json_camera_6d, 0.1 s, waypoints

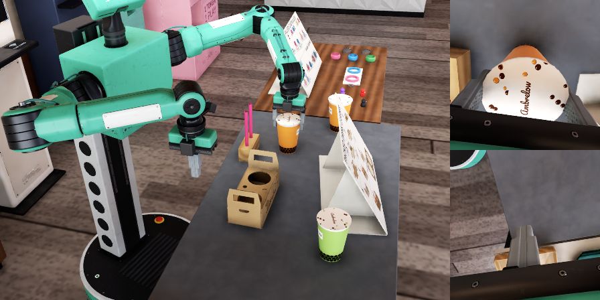R -75 55 1248, 4 84 55, 95 14 -29, 0. L 237 -95 1818, 4 84 54, 95 15 -29, 89. Base. Camera 1028, -5 -84 -54
{"right": {"position": [-0.075, 0.055, 1.248], "rotation": [0.316, -0.531, 0.786, 0.948, 0.140, -0.287], "gripper": 0.000}, "left": {"position": [0.237, -0.095, 1.818], "rotation": [0.323, -0.524, 0.788, 0.946, 0.146, -0.291], "gripper": 0.089}, "base": [0.000, 0.000, 0.000]}

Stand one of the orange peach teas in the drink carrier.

{"right": {"position": [-0.075, 0.055, 1.248], "rotation": [0.316, -0.531, 0.786, 0.948, 0.139, -0.287], "gripper": 0.000}, "left": {"position": [0.224, -0.156, 1.766], "rotation": [0.324, -0.521, 0.790, 0.945, 0.144, -0.293], "gripper": 0.083}, "base": [0.000, 0.000, 0.000]}
